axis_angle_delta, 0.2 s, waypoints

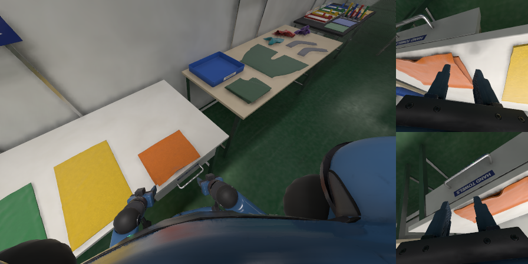R 295 -87 890, 55 20 -81, -13 98 16, 44. L 300 182 888, 58 -8 -81, 3 100 -8, 44. Base. Head -12 55. Camera 101 -16 1596, 56 -12 -82, -21 -98 0

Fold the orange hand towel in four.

right position: 0.6 0.9 0.2; rotation: -0.33 0.07 0.94 9.0
left position: 1.4 0.5 0.2; rotation: 0.21 0.20 -0.96 6.3
base: 0.0 0.0 0.0
